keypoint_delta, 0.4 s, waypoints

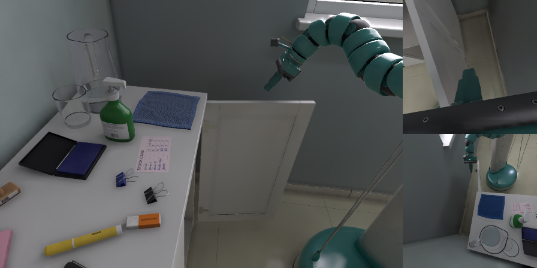R 258 440 833, -48 87 5, 11 0 99, 0. Camera 1237, 2 62 78, 100 -4 0

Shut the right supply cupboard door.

R504540457502501501502501501
